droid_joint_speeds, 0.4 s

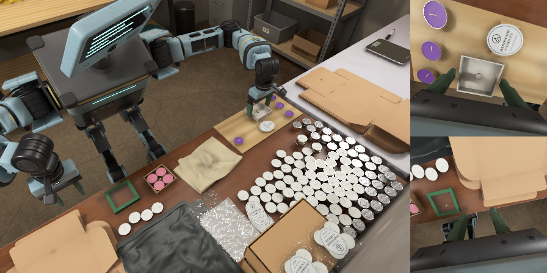R joints 150 58 -96 117 -74 97 -122, 464 -275 121, 0 -1 -100, 1 -100 1, 50. L joints 144 81 -103 102 93 -93 21, 468 498 35, -1 0 -100, 1 -100 0, 99. Torso joints 225. Base. Camera 988 -159 789, -53 38 -76, 60 80 -2

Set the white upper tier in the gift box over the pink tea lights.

[0.00, 0.00, 0.00, 0.00, 0.00, 0.00, 0.00, 0.54, -0.01, 0.00, 0.00, 0.00, 0.00, 0.00, 0.00, 0.13, 0.000, 0.000, 0.000, 0.000]
